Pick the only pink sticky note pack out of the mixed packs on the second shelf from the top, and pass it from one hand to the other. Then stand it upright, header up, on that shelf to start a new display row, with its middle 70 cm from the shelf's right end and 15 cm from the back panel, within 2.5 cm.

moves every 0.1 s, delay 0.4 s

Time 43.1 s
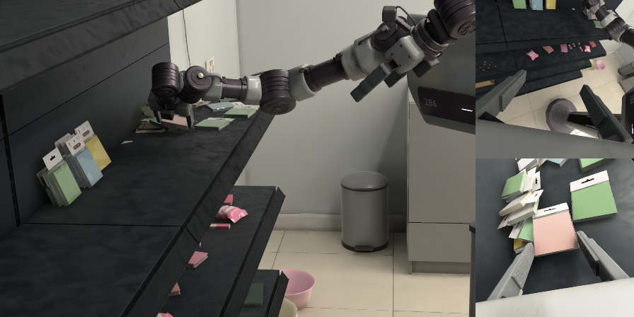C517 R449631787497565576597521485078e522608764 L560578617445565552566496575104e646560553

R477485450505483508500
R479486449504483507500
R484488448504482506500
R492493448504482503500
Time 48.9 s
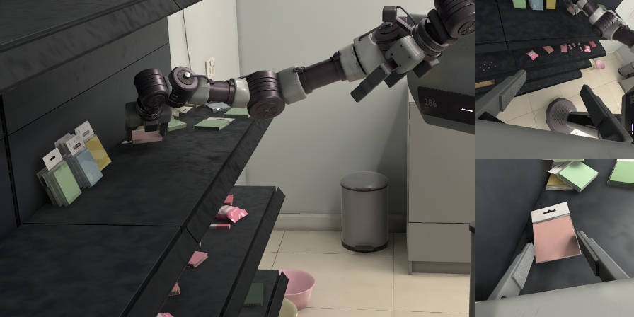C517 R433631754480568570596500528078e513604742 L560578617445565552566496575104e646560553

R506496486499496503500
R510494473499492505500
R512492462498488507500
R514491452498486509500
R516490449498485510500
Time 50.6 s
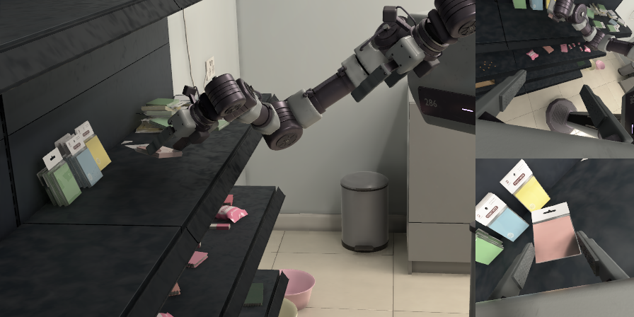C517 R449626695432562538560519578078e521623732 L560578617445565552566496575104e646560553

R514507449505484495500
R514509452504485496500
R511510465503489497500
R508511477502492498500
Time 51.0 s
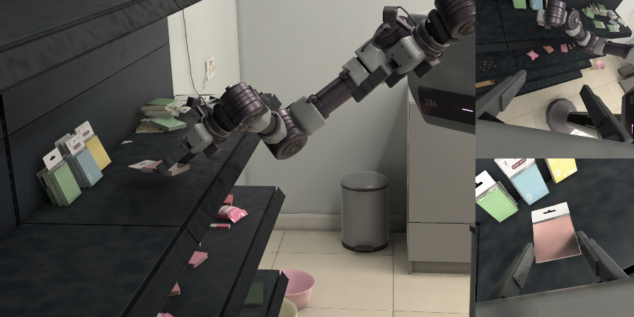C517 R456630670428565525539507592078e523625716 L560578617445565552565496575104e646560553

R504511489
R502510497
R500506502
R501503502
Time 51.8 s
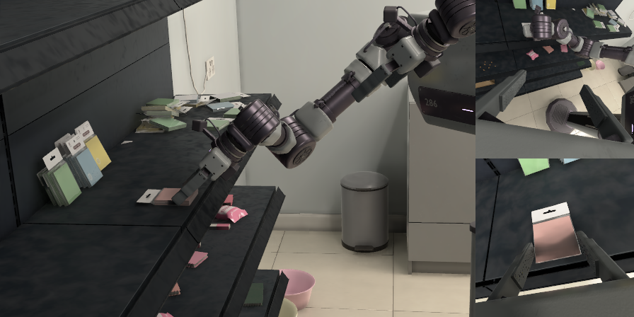C517 R462637650428568514519500598078e526626707 L561578617445565552566496575104e646560553

hold
hold
hold
hold
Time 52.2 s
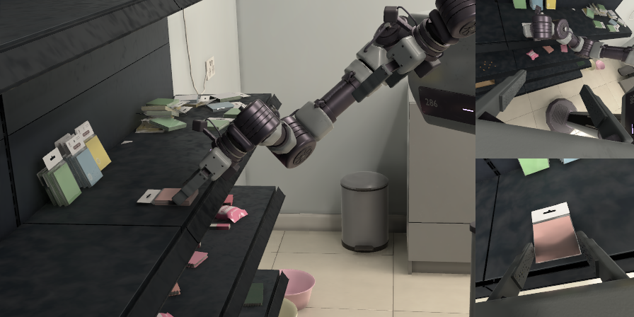C517 R462637650428568514519500598078e526626707 L561578617445565552566496575104e646560553

hold
R500499500 L497502502500499500488
R500495500 L492505504
R499488503499500500500 L482510508500497500500
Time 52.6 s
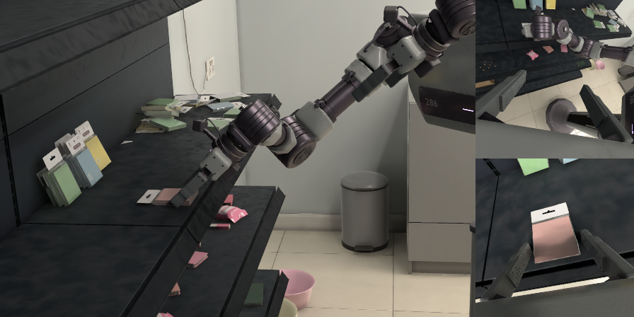C517 R462637650428568514519500598093e526626707 L561578617445565552566496575104e646560553

R499482508498499502500 L470517513499495500500
R497480517497499505500 L461523518499493500500
R495483529496498509500 L456526520499492500500
R492486538494498512500 L453527521499492500500
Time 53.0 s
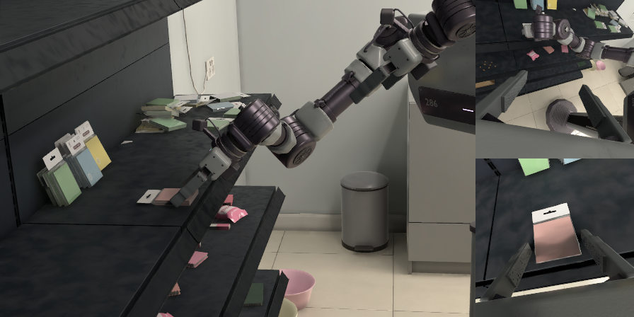C517 R462636650428568514519500598094e526626707 L558579617444565551565496576096e645560553

R491490544492497514500 L453527521499492501500
R491490546492497516500 L454527520499492501500
R491490546492497517500 L454528519499491501500
R493489546491497515500 L453528518499491501500
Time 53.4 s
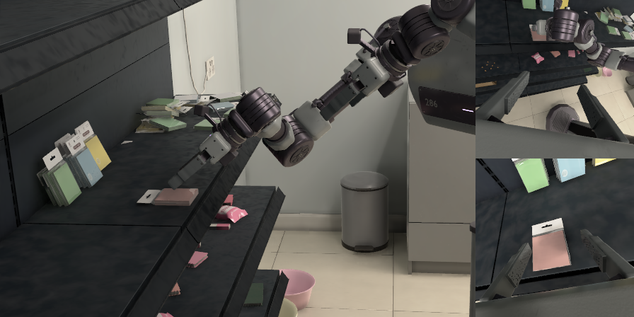C517 R460629660420560508516508598094e525628719 L539590624439566544556496583092e625564557

R494489544490496512500 L454528517499492501500
R496487545489494508500 L454528517499492501500
R499485545488493504500e512438570 L455527517499491501500
R502485543487492501500e521441564 L455527517499491501500
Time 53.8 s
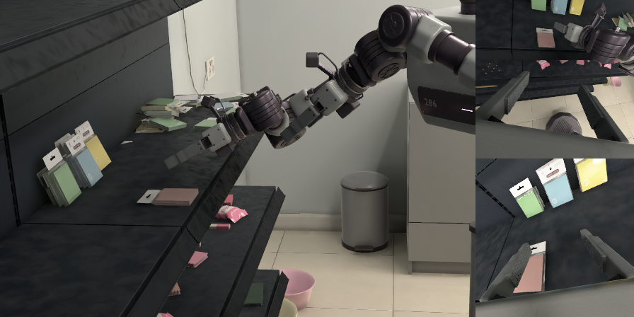C517 R455625678409541498508523597094e523620750 L519602632434566536546497589092e607570565

R503484541486491500500 L455527517500491501500
R504486532489492499500 L455527516500492501500
R503489522493494500500 L455527516499492501500
R502492511496497500500 L455527515499492501500
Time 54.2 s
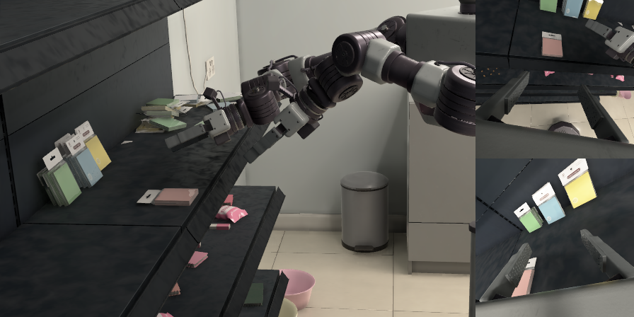C517 R454619696407532483497540592094e527595780 L499614639431567528536499593092e592576577

R501497504 L458525514499492501500
L467519511500493501500
R502499499500500500500 L477513508500495501500
L488506504
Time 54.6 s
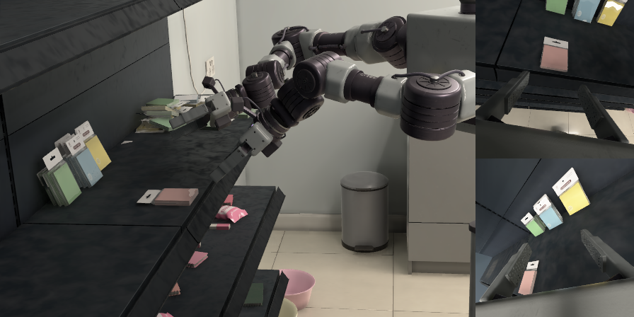C517 R454615707409530471490551586094e535581793 L480625646428567520526499597092e579581592

hold
hold
hold
hold
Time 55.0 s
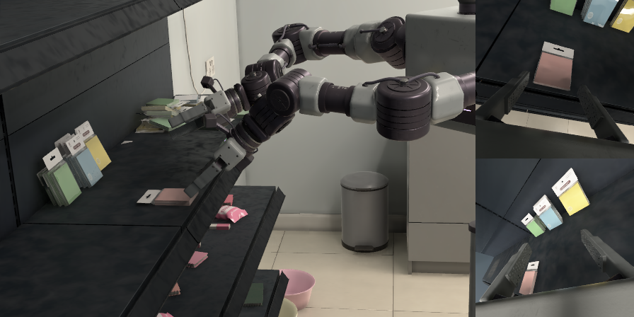C517 R454615707409531471490551585094e536581793 L469632649427567515519499598092e574583602

hold
hold
R502499501 L503498500
R502499501 L504498500
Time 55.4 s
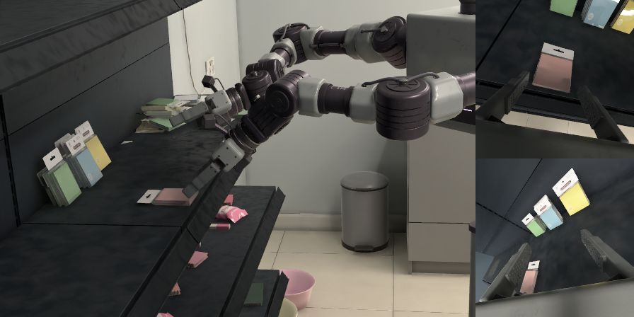C517 R454615707409530471490551585094e536581793 L469632649427566515519500598092e573584604

hold
R501499499
hold
hold
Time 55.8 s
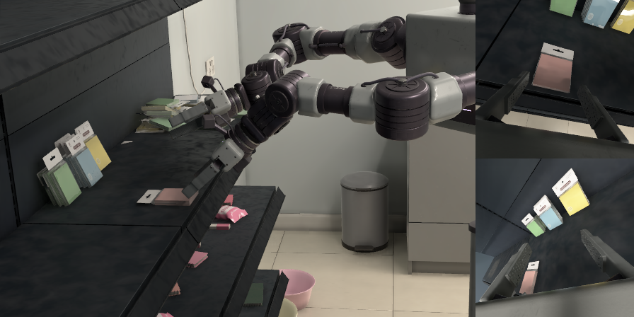C517 R454615707409530471490551585094e536581793 L469632649427566515519500598092e573584604

R502499500 L500500500
L497501500
L494504500499499500500
L493506500
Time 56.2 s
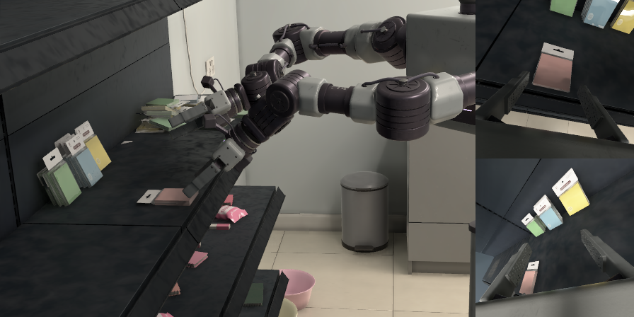C517 R454615707409530471490551585094e536581793 L469632649427566515519500598092e574584603

L494508500
L496508500
L499506500500500500500
L501503499
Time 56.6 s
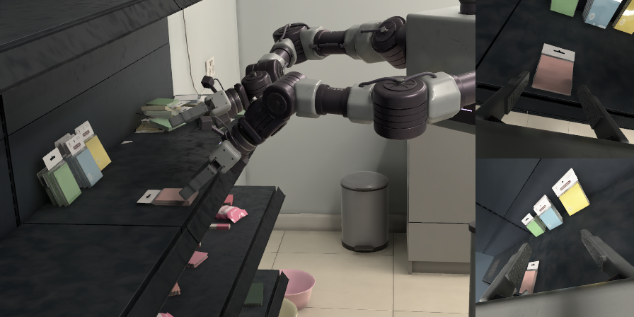C517 R454615707409530471490551585094e536581793 L466634649427567513518500598092e572584607

L502501500
hold
hold
L502499500500500500477
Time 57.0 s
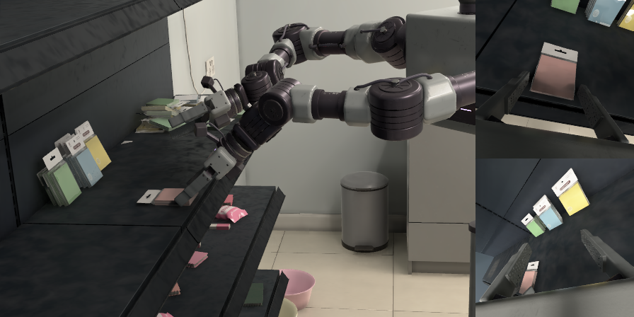C517 R454615707409530471490551585094e536581793 L464637649427567513518500598092e572585608

hold
hold
hold
hold
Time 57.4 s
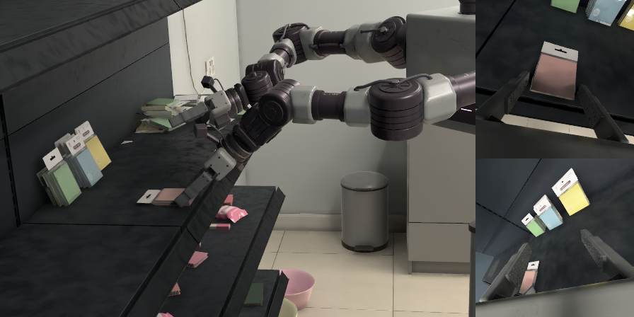C517 R454615707409530471490551585094e536581793 L464637649427567513518500598092e572585609

hold
hold
hold
hold
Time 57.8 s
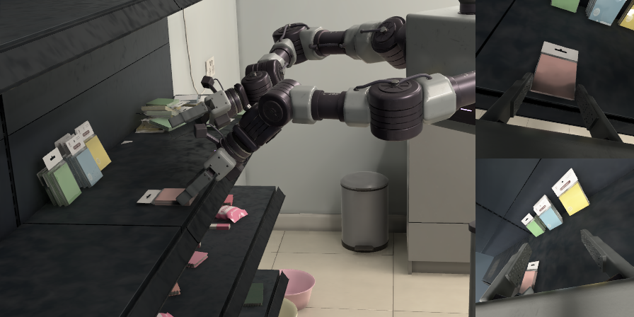C517 R454615707409530471490551585094e536581793 L464637649427567513518500598078e571585609

hold
L503498499
hold
hold
L502499499
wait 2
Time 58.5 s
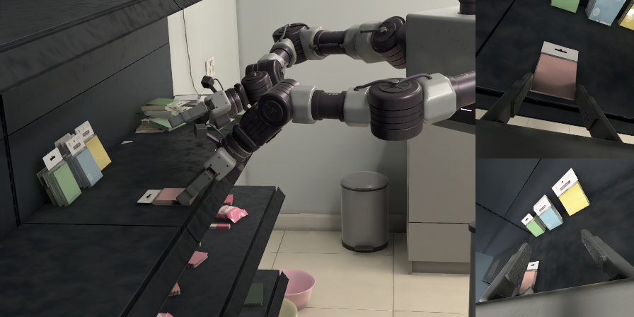C517 R454615707409530471490551585094e536581793 L465637649427567513518500598078e572585609

L502495500
L502491500
L502486501500501501500
L502482502499502502500
L502482504497503505500
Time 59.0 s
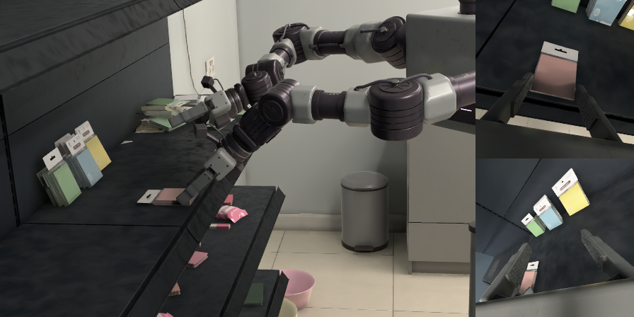C517 R454615707409530471490551585094e536581793 L465637649427567513518500598078e572585609

L501484508494505509500
L500488511492508512500
L500490513492509513500
R503498499499499499500 L500491513492510514500
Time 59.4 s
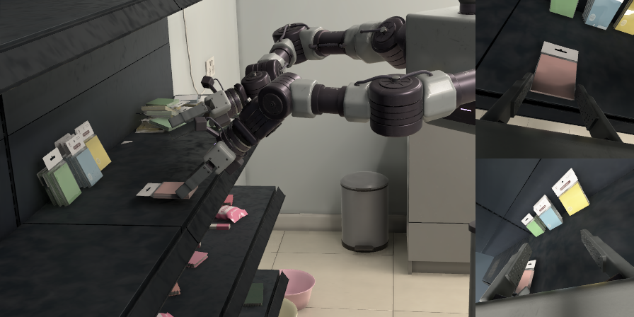C517 R454615707409530471490551585094e536581793 L464632650426566514520501598078e571583608

R504497498497499496500 L500491513491510514500
R506495497494498493500 L501491514491509514500
R507493496492497490500 L502491515491509514500
R509492496490496488500 L502491515491509514500
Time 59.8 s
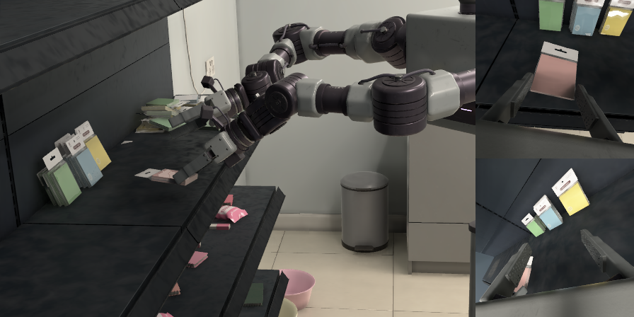C517 R454615707409530471490551585094e536581793 L464627654419556515528515595078e573583605

R510491496489496487500 L501491514491510515500
R510491496489495486500 L501491515491510514500
R510491495489495486500 L502491514491510514500
R510491496489496486500 L502490515492509514500
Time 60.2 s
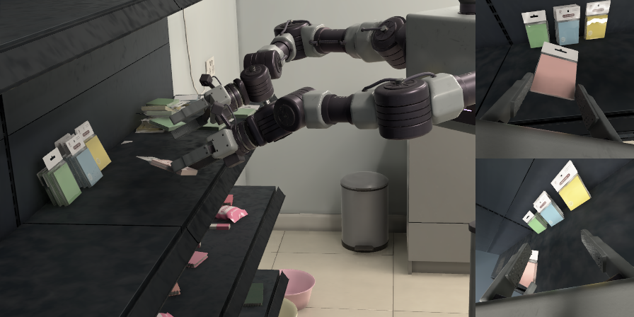C517 R456614706414537465493560580094e537577794 L463624660411541520536536586078e574584602

R511490495489496486500 L502491515491510515500
R511489495489496486500 L502491515491510514500
R510490495489495487500 L503491515491509514500
R510490495489495487500 L503491516492509514500
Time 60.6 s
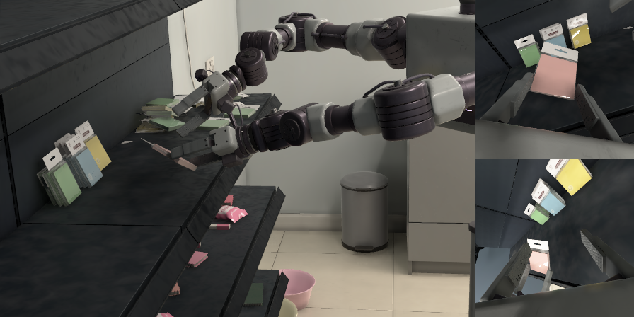C517 R459611704425547453501572570094e539573796 L463621667408526529539554575078e574585603

R511489495489496487500 L503492516492509514500
R511489495490496487500 L503492515492509513500
R510490495491496489500 L504493513492508512500
R507492496493497492500 L503494509494506509500
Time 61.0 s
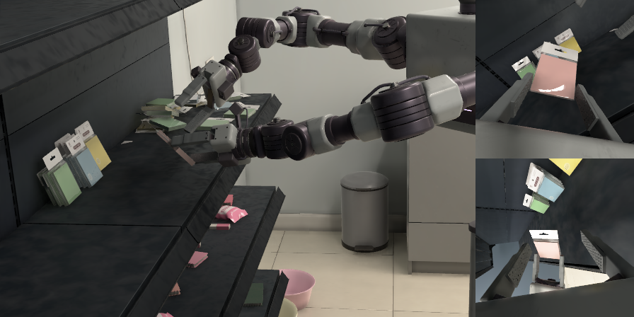C517 R463607702439552441513580558094e541570797 L463617673409513538536570561078e573587605

R505495498495498494500 L503496506497504506500
hold
hold
L502498499500500500500
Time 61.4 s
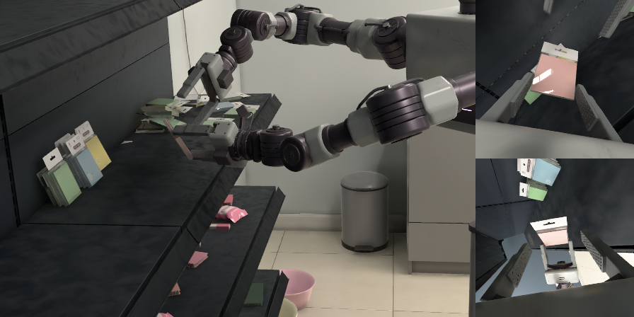C517 R466603701451553431524584548094e541569798 L463615679412502548529583548078e572588609

hold
hold
R500501496
R497505492
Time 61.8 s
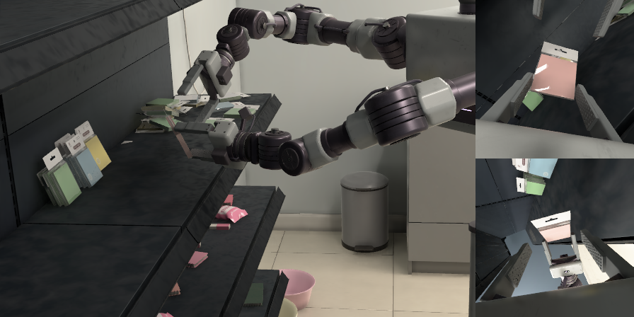C517 R467602700455553428527585545094e541569798 L463614680414500550527584546078e572589609

R493510485
R489514479
R487516477
R488515478
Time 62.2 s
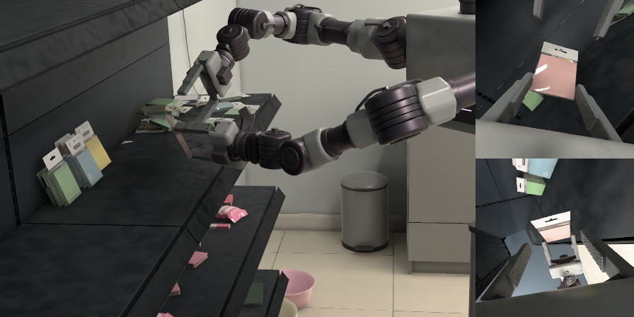C517 R467603700454553428527585546094e541570798 L463614680414500550527584546078e572588609

R491512482
R494509486
R497505491
R499503495
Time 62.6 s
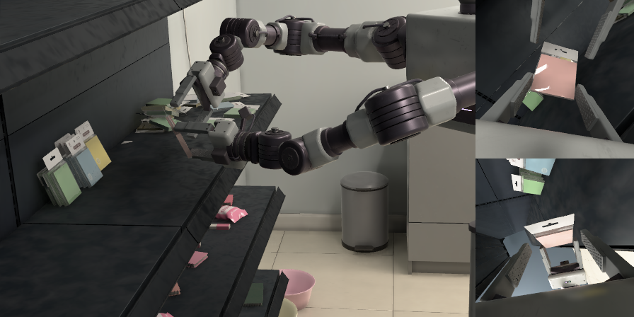C517 R461609691455553428527585546094e532579790 L463614680414500550527584546078e572588609

R500500497
R501499499
hold
R502499500500500500475
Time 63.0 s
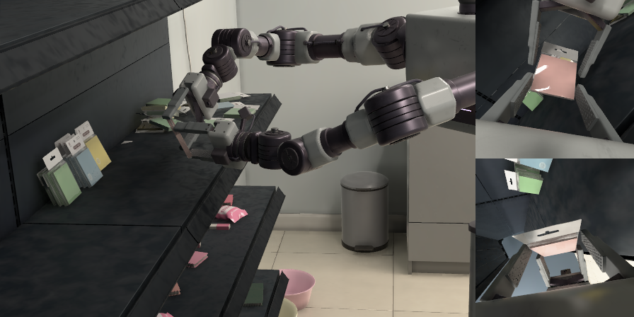C517 R458613686455553428527585546094e529583786 L463614680414500550527584546078e572588609

hold
hold
hold
hold
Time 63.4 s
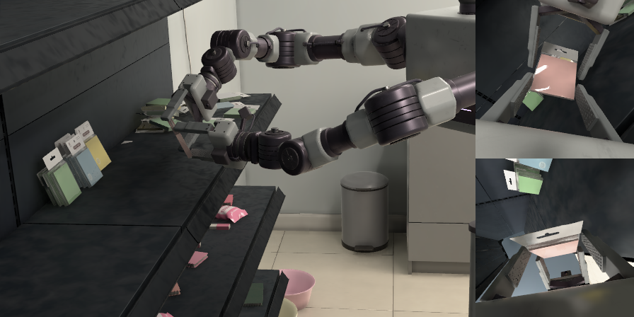C517 R458613686455553428527585546094e528583785 L463614680414500550527584546078e572588609

hold
hold
hold
hold
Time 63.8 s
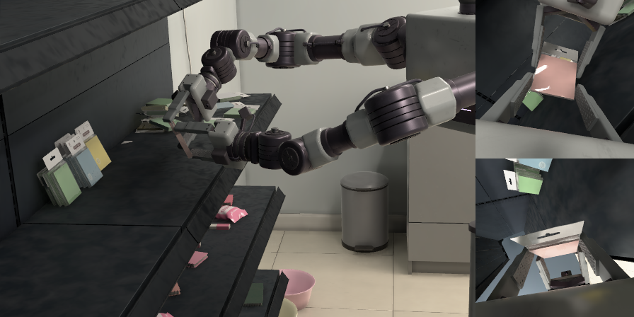C517 R458613686455553428527585546079e528583785 L463614680414500551527584546078e572588609

hold
R503498500
hold
hold
L502499499500500500518
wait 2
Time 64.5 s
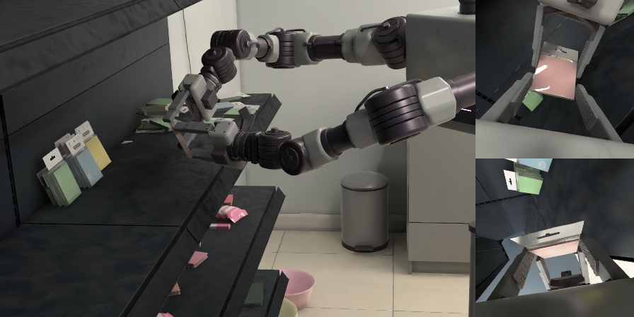C517 R458613686454553429527585546078e528583785 L463614680414500551527584546078e572588609

hold
hold
hold
L505499499
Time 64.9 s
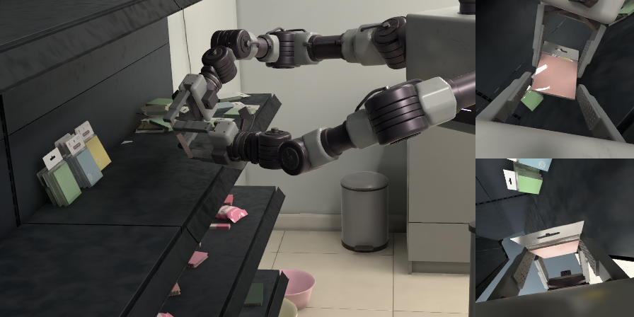C517 R458613686455553428527585546078e528583785 L463614680414500551527584546092e572588609

L509499496
R502499501501500501500 L515498491
R501500504504501502500 L523498486
R499501511507501503500 L530497483
R497502518511501504500 L533497482
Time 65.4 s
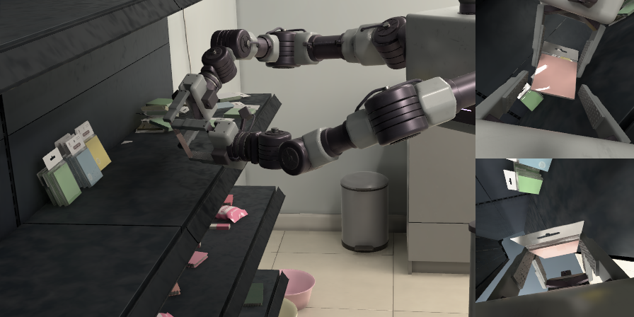C517 R458613686455553428527585546078e528583785 L464615680414500551528584546096e572588608

R495504524515502504500 L533495483e511490476
R493505528517502505500 L531494486
R492505530518502505500 L531493486
R493505530518502505500 L530493487
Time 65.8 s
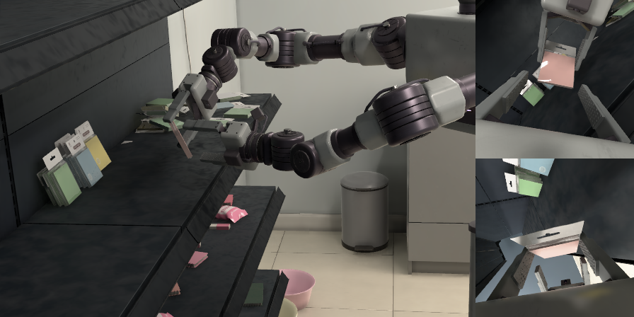C517 R457614688453555431526583550078e528583786 L471614675414501551528584546096e576586600

R493504529518502506500 L531493486
R493504529518502506500 L531492486
R493503529517502506500 L530493486
R493503530518502506500 L528493487
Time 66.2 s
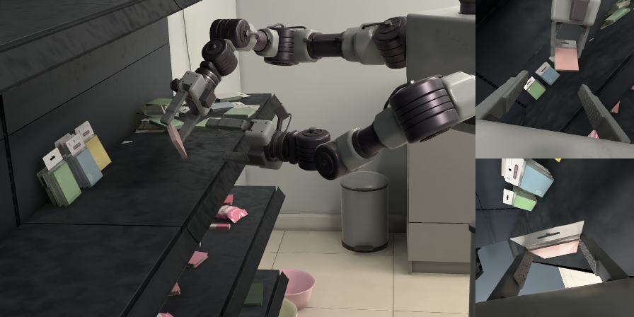C517 R454616699447566446521572567078e528581785 L484612669414500551527584546096e581582590

R493503530518502506500 L523494490
R493503530518502505500 L516496494
R493503529517503505500 L509498497
R492502530518503506500 L505498498
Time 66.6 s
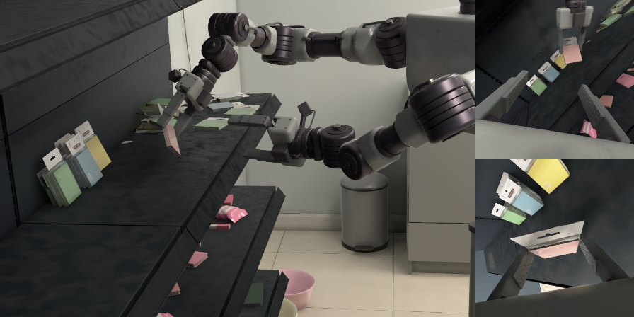C517 R450618711440572465518554582078e526580784 L496610664414501550527584546096e588580581

R493502530518502506500e498495499
R493501529517502506500
R494500528516502506500 L502499500
R496503525515502505500
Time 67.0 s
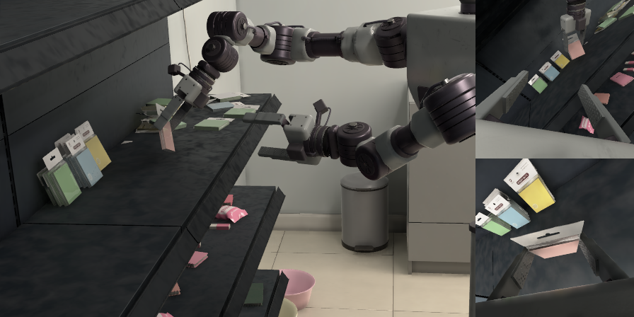C517 R445620725433573488517531594078e525580782 L503608661414500551528584546096e593579576

R497506520512501504500
R498509512508501502500
R500509506504501501500
R502508501
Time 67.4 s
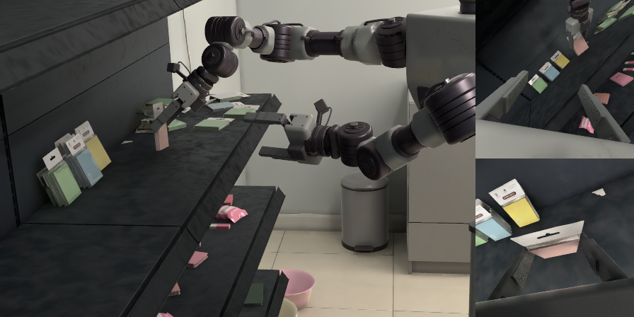C517 R442621737426567507517509598078e525579782 L503608661414500551527584546096e593579576

R502505500
R502503499
hold
hold
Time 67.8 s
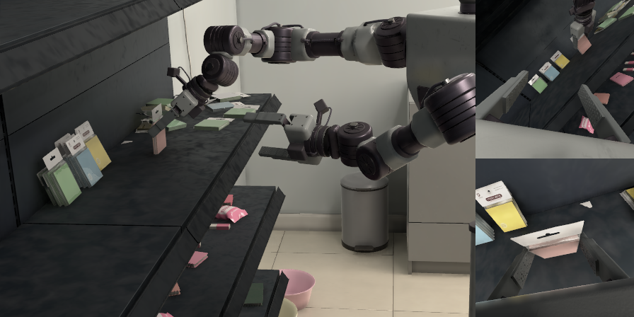C517 R440625742425564514519500598078e526580783 L503608661414500551528584546096e593579576

hold
hold
hold
L501500500
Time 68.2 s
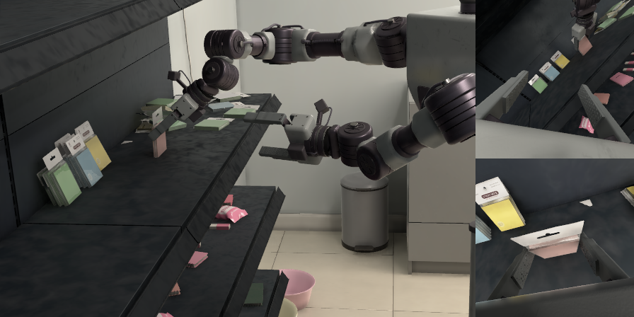C517 R440626742424564514519500598078e526580783 L503608661414500551527584546096e593579576

hold
hold
hold
R502500499500500500522
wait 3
